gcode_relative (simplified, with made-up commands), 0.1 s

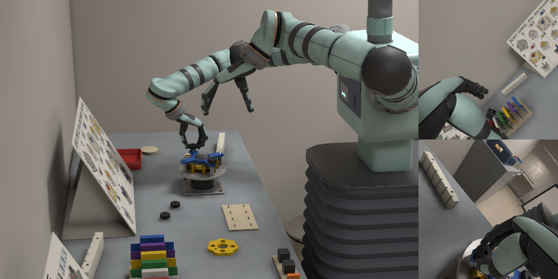R 468 -311 119, 0 1 -100, -99 -10 0, 21, tips 12 23 104, 19 56 105, 4 57 105. L 437 239 404, 0 0 -100, -100 0 0, 81, tips 13 10 103, 18 -89 104, 3 -90 105. Base. Camera 643 1691 859, -11 -93 -34, -99 11 0

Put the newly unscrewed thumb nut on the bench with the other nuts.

T1 G91 G1 X0.3 Y0.2 Z-0.1 A0.2 B0.0 C5.0 S6.1
T1 M100 (thumb) 0.7 2.6 -1.0
